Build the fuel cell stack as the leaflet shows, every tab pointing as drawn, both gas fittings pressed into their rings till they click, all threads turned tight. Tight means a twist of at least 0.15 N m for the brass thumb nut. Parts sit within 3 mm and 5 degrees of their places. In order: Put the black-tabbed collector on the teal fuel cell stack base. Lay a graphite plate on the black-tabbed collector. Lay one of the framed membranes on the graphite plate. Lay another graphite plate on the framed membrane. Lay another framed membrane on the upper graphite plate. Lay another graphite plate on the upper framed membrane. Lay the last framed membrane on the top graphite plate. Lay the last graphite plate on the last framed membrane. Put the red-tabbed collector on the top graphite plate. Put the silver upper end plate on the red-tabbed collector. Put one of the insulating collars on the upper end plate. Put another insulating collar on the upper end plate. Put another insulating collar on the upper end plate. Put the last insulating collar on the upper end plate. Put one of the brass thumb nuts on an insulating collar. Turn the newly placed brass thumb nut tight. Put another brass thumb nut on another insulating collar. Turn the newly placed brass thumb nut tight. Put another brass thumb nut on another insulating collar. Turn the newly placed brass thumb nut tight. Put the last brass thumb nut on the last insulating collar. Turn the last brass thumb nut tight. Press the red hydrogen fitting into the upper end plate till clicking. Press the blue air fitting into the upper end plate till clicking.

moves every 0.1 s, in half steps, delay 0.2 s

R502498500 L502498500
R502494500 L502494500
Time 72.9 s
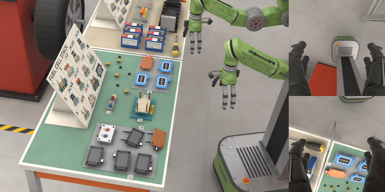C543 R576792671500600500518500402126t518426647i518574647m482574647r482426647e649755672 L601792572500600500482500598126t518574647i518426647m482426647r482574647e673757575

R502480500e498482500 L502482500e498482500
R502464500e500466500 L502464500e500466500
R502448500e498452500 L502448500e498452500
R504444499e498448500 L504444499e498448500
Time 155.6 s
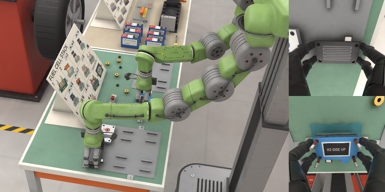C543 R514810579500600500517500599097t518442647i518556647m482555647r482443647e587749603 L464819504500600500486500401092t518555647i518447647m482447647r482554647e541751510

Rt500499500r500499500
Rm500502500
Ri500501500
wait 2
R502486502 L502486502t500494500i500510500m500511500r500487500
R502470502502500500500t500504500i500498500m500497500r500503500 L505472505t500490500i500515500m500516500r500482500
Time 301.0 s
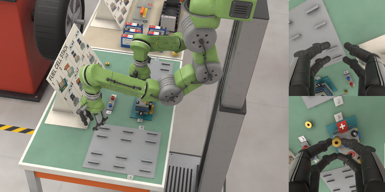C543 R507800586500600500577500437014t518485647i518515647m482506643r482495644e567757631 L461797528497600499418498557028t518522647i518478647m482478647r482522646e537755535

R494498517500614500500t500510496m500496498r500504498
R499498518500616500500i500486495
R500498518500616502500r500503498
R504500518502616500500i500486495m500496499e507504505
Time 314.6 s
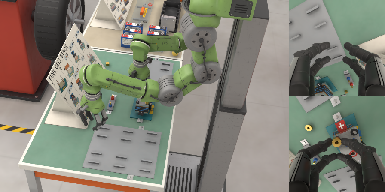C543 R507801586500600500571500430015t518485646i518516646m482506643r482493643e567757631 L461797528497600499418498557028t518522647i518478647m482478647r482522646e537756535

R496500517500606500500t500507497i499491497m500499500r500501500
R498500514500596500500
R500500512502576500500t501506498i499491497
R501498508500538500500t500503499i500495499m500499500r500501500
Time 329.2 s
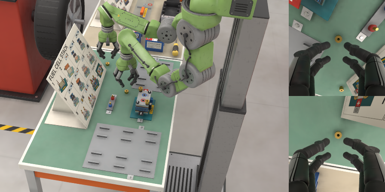C543 R468810664500600499400500490028t518478647i518522647m482522646r482478646e542756643 L493810610500600500406500465028t518522647i518478647m482478647r482522646e542761552

R499498496 L499498496
hold
Re498520498
Re498520500 L502500498e498498500
hold
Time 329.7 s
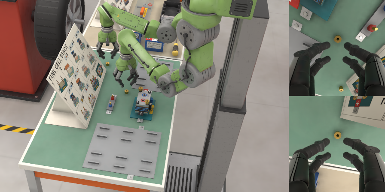C543 R468810664500600500400500490028t518478647i518522647m482522646r482478646e542757643 L493810610500600500406500465028t518522647i518478647m482478647r482522646e542761552

R502500498e498516500 L502502498e498510502
R499510496 L501510496
R499522494500500502500 L501522494
R497530496 L501532494
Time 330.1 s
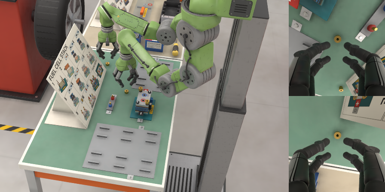C543 R468810664500600500400500490028t518478647i518522647m482522646r482478646e541761643 L493811610500600500406500465028t518522647i518478647m482478647r482522646e542762552

R500536498 L501538496
R500534498 L502534498
R502526498 L500526500
R504514497 L500514498
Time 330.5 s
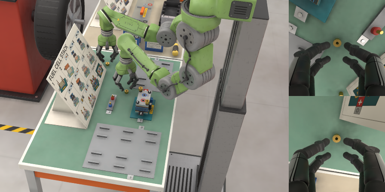C543 R467818663500600500400500490028t518478647i518522647m482522646r482478646e542762642 L493818609500600500406500465028t518522647i518478647m482478647r482522646e543764551

L502506498
hold
Rt500503500i500497500m500497500r500502500 Lt500497500i500503500m500503500r500498500
Rt500505500i500495500m500495500r500504500 Lt500495500i500505500m500505500r500495500
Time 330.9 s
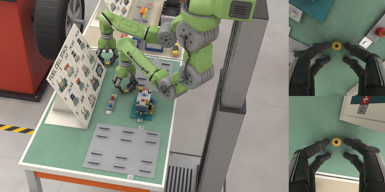C543 R467820663499600500400499490028t518478647i518522647m482522646r482478646e542763642 L493820609500600500406500465028t518522647i518478647m482478647r482522646e543764551

Rt500505500i500495500r500504500 Lt500495500i500505500m500505500
Rt500505500i500495500m500495500r500504500 Lt500495500i500505500m500505500r500495500
Rt500505500i500495500m500495500r500504500 Lt500495500i500505500m500505500r500495500
Rt500500499i500499500r500504500 Lt500499500i500502500m500502500r500499500
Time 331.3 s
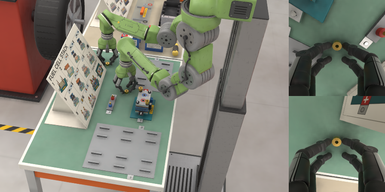C543 R467820663499600500400499490018t518483647i518517647m482517647r482482646e542763642 L493820609500600500406500465018t518517647i518483647m482483647r482517646e543764551

Rt500502499i500497499m500499500r500501500 Lt500495497i500509496m500508496r500493497
Rt500507497i500490496m500493497r500507497 Lt500489495i500516493m500514494r500487494
Rt500513496i500483493m500486494r500514494 Lt500486494i500520491m500516492r500484492
Rt500515494i500479491m500483492r500517492 Li500518492m500511495r500489495
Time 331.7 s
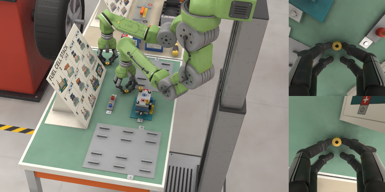C543 R467820663499600500400499490017t518484647i518517647m482514646r482485646e542763642 L493820609500600500406500465016t518516646i518484646m482489645r482512645e543764551

Rr500511495 Lt500486494i500520492m500509496r500490496
Rt500514494i500478491r500509496
Ri500479491m500491496
hold
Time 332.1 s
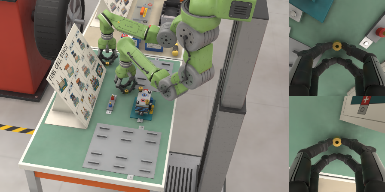C543 R467820663499600500400499490014t518485646i518516646m482505643r482493642e542763642 L493820609500600500406500465014t518515646i518485646m482495642r482506642e543764551

hold
Rt500513495i500480492m500492497r500508497 L502484498
L502466498
Ri500481492r500507497 L502436498
Rt500513495i500482493m500493497 L506412497
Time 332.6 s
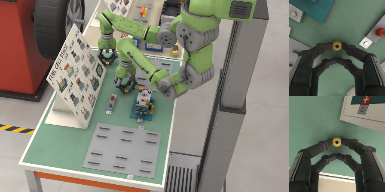C543 R467820663499600500400499490014t518485647i518515646m482505643r482493643e542763642 L493817609500600500406500465014t518515646i518485646m482494643r482506643e543764551

Rt500512495i500483493m500494497r500506497 L517396490
Rm500495497r500505498e498502500 L534400481e511456490
Rt500511496i500484494m500495498 L562430463
Rm500496498r500504498 L586466448
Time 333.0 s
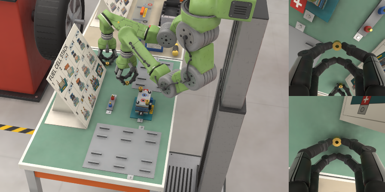C543 R467820663499600500400499490014t518485647i518516647m482505643r482493643e542763642 L494801608499600501406500465014t518515646i518485646m482494643r482506643e544758550

R502500498 L597488442
Ri500485494 L591492445
Rt500510496m500496498r500504499 L571496458
L547498473
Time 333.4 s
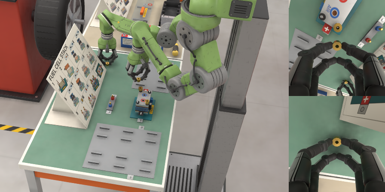C543 R467820663499600500400499490014t518485647i518516647m482505643r482493643e542763642 L511793598499600501406499465014t518515646i518485646m482494643r482506643e555756537

Rm500497498 L522500487
Rr500503498
Ri500486495
hold
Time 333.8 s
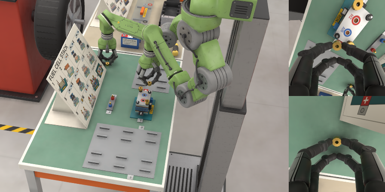C543 R467820663499600500400499490014t518485647i518516647m482506643r482493643e542763642 L519793593499600500406500465014t518515646i518485646m482494643r482506643e558756532

Rt500511496i500485494m500495498r500504499
Ri500483493r500505498
Rm500494498 L504500499
Ri500484494m500495498 L504500501
hold
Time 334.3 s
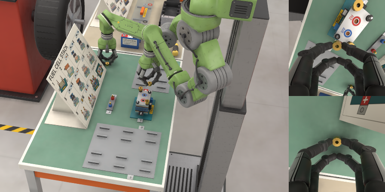C543 R467820663499600500400499490014t518485647i518516647m482505643r482493643e542763642 L519793593500600500406500465014t518515646i518485646m482494643r482506643e558755532

Ri500485494m500496498r500504499
hold
Rt500510496m500497499r500503499
Ri500486495 L501504496
L503510494
Rt500509497m500497499r500502499 L503518492e507504491
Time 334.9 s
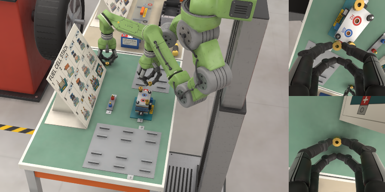C543 R467820663499600500400499490014t518485647i518516647m482506643r482493644e542763642 L519793593500600500406500465014t518515646i518485646m482494643r482506643e558756532

Ri500487495 L503524490e508504487
Rm500498499 L505524489
Rr500502499 L503518494
L502510498
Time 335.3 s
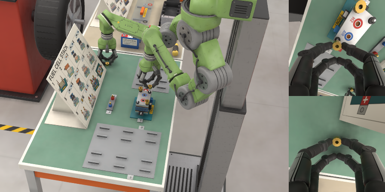C543 R467820663499600500400499490015t518485647i518516647m482506644r482492644e542763642 L520798592500600500406500465014t518515646i518485646m482494643r482506643e560757530

Rt500508497i500488496r500501500 L502508500
Rm500499500 L502506500
L502504498
Ri500489496
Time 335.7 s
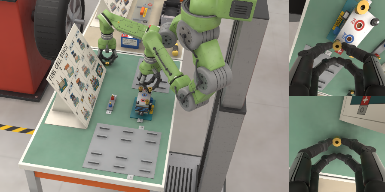C543 R467820663499600500400499490015t518485647i518516647m482506644r482492644e542763642 L519800592500600500406500465014t518515646i518485646m482494643r482506643e560758529

hold
Rt500507497m500499499r500500499
Rm500500499 L504500499500512500500t500484494i500522491m500512495r500489495
L508498501500536500500t500484493i500522490m500512494
Rt500509497i500487495m500497499r500503499 L512498500500566500500
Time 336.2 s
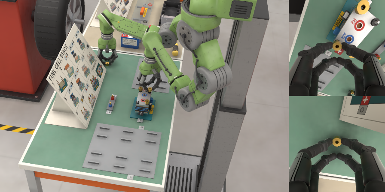C543 R467820663499600500400499490015t518485647i518516647m482506644r482492643e542763642 L520800592500600500406500467014t518515646i518485646m482495643r482506643e560758529

Rt500512496i500483494m500494498r500506498 L516500500500594500500t500485494m500511495
Rt500513495i500482493m500492497r500507497 L520500497500612500500t500486494i500521491m500510495r500490495
Rt500512495m500494497 L519498493500618500500
Rt500510496i500484494m500496498r500504499 L519498489500618500500i500519492m500509496r500491496
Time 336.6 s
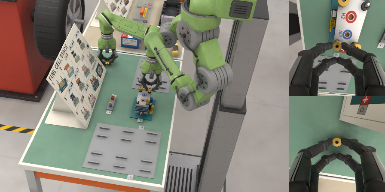C543 R467820663499600500400499490014t518485647i518516647m482505643r482493643e542763642 L522800592500600500404500527014t518515646i518485646m482495643r482506643e561755527

Ri500486494m500497498r500503499 L516500486502620500500
Rt500509496i500486495m500498499r500502499 L512500484502618500500t500487495
Ri500487495r500502499 L510500483500618500500r500492496
Rm500498499e500498500 L505500481500618500500m500508496e510496486
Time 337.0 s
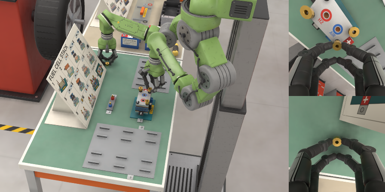C543 R467820663499600500400499490014t518485647i518516647m482506643r482493643e542763642 L525800589500600500456500590014t518515646i518485646m482495643r482506643e563751523

Ri500486495m500497499r500503499 L501500480500620500500i500518492e511506488
Rt500510496i500485494m500496498r500504498 L497500480500620500500e511508492
Rt500511496i500484494m500495498r500505498 L494500483500620500500e509502495
L492500485500606500500e508504499
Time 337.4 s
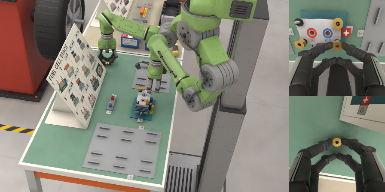C543 R467820663499600500400499490014t518485647i518516647m482506643r482493643e542763642 L525800585500600500537500593014t518515646i518485646m482495643r482506643e565751521

L492500489500584500500e504500499
Lt500494498i500509497m500504499r500496499e502500500
L504500501500490500500t500499500i500500501m500501500r500499500
L509500507500442500500t500501500i500499500m500499500r500501500
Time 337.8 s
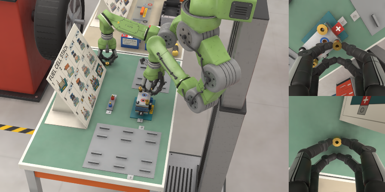C543 R467820663499600500400499490014t518485647i518516647m482505643r482493643e542763642 L524800583501600500582499557015t519516647i518485646m482495643r482506643e566751521

L512500511500406500500t500502500i500499500m500499500r500501500
Rt500510497i500485495m500497499r500503499 L510500515500388500500i500499499m500498499r500502499
L508498517500382500500t500502500i500498500m500497500r500503500
L504498518500380500500t500502500i500498500
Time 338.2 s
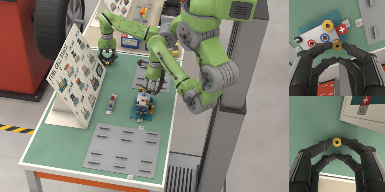C543 R467820663499600500400499490014t518485647i518516647m482506643r482493643e542763642 L525800585500600500539499592019t518518647i518483647m482493644r482508643e565754521

Rt500509496i500487495m500498499r500502499 L500500518500380500500t500501500m500495501r500504501
Rt500508497i500489496m500500499r500501500 L497500519500380500500m500493502r500506502
Rt500507497i500490496m500501500r500499500 L492500517500380500500m500492502r500507502
Ri500491497r500498501 L490498514500380500500m500494502r500506502e489506522
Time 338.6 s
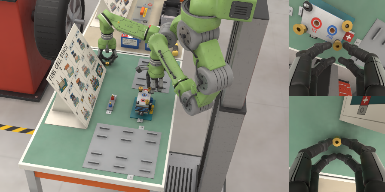C543 R467820663499600500400499490015t518485647i518516647m482506643r482492643e542763642 L525800589500600500457499590022t518519647i518481647m482488644r482513644e562759525

Ri500490496r500499500 L487498510500380500500e492500517
Rt500509496i500487495m500497499r500502499 L485498506500382500500m500498501e494498515
Ri500486494m500496498r500504498 L484502502500382500500r500502501e494502513
Rt500510496i500485494m500495498r500505498 L486500500500394500500t500494500i500506500m500504501r500496501e495500511
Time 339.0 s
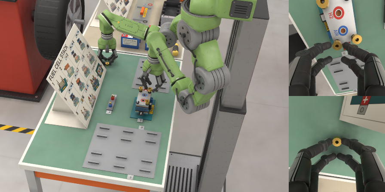C543 R467820663499600500400499490015t518485647i518516647m482507643r482491644e542763642 L522800591500600500404500528023t518519647i518481647m482482646r482518646e560760528

Rt500511496i500484494m500495498r500506498 L490500497500416500500e497500506
Rt500512495i500482493m500494497r500507497 L494498497500446500500m500505500r500495500e499500504
L498500498500474500500t500494497i500508497m500507497r500493497
Ri500483493 Lt500489495i500516493m500513494r500487494
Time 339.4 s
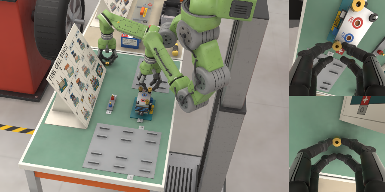C543 R467820663499600500400499490014t518485647i518516647m482505643r482493643e542763642 L519800591500600500406500466017t518516648i518484648m482486647r482514647e560760530

Rm500495498r500505498 Lt500489495m500512494r500488494
L502498500t500488495i500517493m500509496r500491496
L504498499500514500500t500487495i500517493m500507497r500493497
L508496501502536500500i500518493
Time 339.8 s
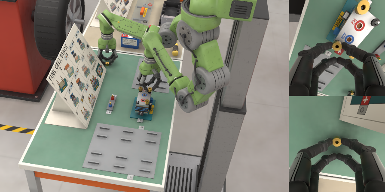C543 R467820663499600500400499490014t518485647i518516647m482505643r482493643e542763642 L519800591500600500406500465015t518515647i518485647m482494643r482506643e559760530

L512496500502566500500m500507497
L516496500500594500500
L520498497500612502500t500488495i500517493m500506498r500494498
L519498493500618500500
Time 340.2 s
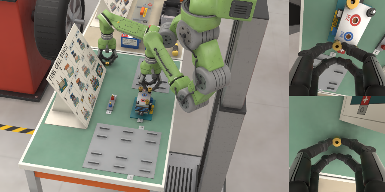C543 R467820663499600500400499490014t518485647i518516647m482505643r482493643e542763642 L521800592500600500400500506014t518515647i518485647m482494643r482506643e560758529

L519498489500620500500t500489496i500515494m500505498r500495498
L516498486500620500500t500490496m500504498r500496498
L514498484500620500500i500513495m500503499r500497499
L510498483500620500500t500491496m500502499r500498499
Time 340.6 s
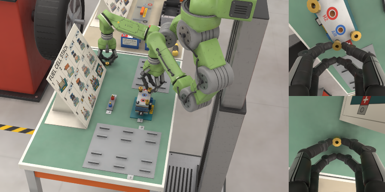C543 R467820663499600500400499490014t518485647i518516647m482505643r482493643e542763642 L525800590500600500447500585015t519515647i518485647m482494643r482506643e562754525

L505498481500620500500i500512495
L501498480500618500500t500492497m500502499e512488486
L497498480500620500500t500491497e511498490
L494498483500620500500t500490497i500513495m500504499r500496499e509502495
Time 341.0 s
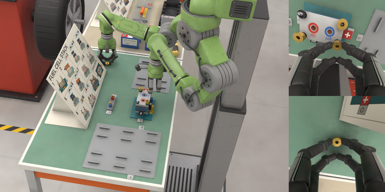C543 R467820663499600500400499490014t518485647i518516647m482505643r482493643e542763642 L525800586501600500518500598015t519516647i518485647m482494644r482507644e564750521

L492498485500608500500t500490496m500504498e508502497
Re500500500 L492498489500584502500r500497499e506504499
L497498494t500495498i500507498m500502499r500498499
L504498499500490500500t499500500i500500501m500499500r500500499
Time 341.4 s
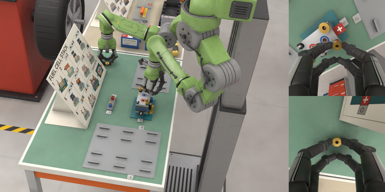C543 R467820663499600500400499490014t518485647i518516647m482505643r482493643e542763642 L524800583500600500580500561015t519516647i518485647m482494644r482507644e566751521

L509498507500442500500t500501500i500499500r500501500
L512498511500406500500t500502500i500499499m500498500r500502500
L510500515500388500500t500502500i500498499m500498500r500503500
L508500517500380500500t500503499i500497499m500497500r500503500
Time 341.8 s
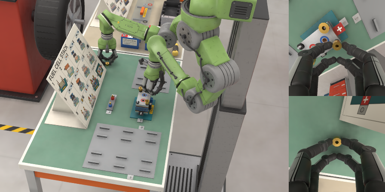C543 R467820663499600500400499490014t518485647i518516647m482505643r482493643e542763642 L525800585500600500558500582019t519518647i518483647m482492644r482508644e565753521

L504500518500380500500t500503500i500497500m500496500r500504500
L500498518500380500500t500501500m500493502r500506502
L496500517500380500500i500499500m500493502r500507502
L494500515500382500500i500501500m500494502r500506502
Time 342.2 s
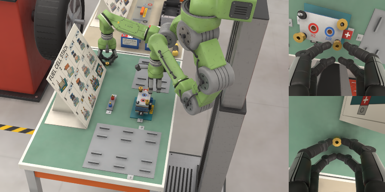C543 R467820663499600500400499490014t518485647i518516647m482505643r482493643e542763642 L525800588500600500477500597025t519521647i518480647m482488644r482512644e562758524

L490500514500382500500m500496501r500504501e490506517
L488498512500380500500i500501500m500497501e492500517
L485498508500380500500r500502501e494498515
L484500502500380500500e495500511
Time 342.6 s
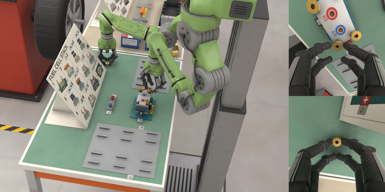C543 R467820663499600500400499490014t518485647i518516647m482505643r482493643e542762642 L523800591500600500408500538023t519520647i518481647m482481646r482518646e560760528

L486498500500392500500t500494499i500505500m500504500r500496500e495500509
L490500497500414500500m500505500r500495500e497500506
L494500497500446500500t500494500i500505500m500505500r500495500e498500502
L498500498500476500500t500497499i500505498m500504499r500496499
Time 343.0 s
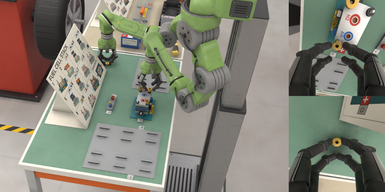C543 R467820663499600500400499490014t518485647i518516647m482505643r482493643e542763642 L520800592500600500403500475017t519517647i518483647m482484647r482516646e560760530

Lt500491496i500514494m500511495r500489495
Lt500486493i500522490m500518491r500482491
Li500520491m500514493r500486493
L504498499500512502500t500486494i500521490m500510495r500490495
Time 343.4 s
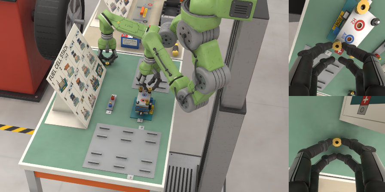C543 R467820663499600500400499490014t518485647i518516647m482505643r482493643e542762642 L519800591500600500406500465014t519515646i518485646m482494642r482506642e560760530

L508498501500534502500i500522490m500510495r500490495
L512498500500566500500t500486494
L516498500500594500500t500485493
L520498495500612500500
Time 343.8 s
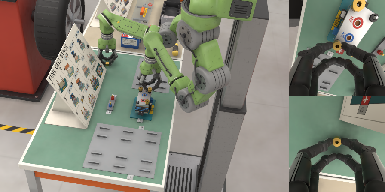C543 R467820663499600500400499490014t518485647i518516647m482505643r482493643e542762642 L520800592500600500401500488014t519515646i518485646m482494642r482506642e560759529

L519498491500618500500
L519500489500620500500
L516500486500620500500
L512498482500620500500
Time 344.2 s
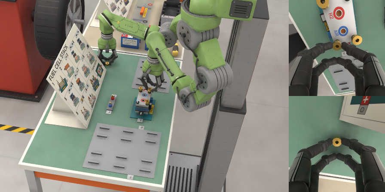C543 R467820663499600500400499490014t518485647i518516647m482505643r482493643e542762642 L524800591500600500423500564014t519515646i518485646m482494642r482506642e561755526

L509498481500620500500
L505498481502620500500
L501500480502620500500e512490486
L497500480500618500500e509502493
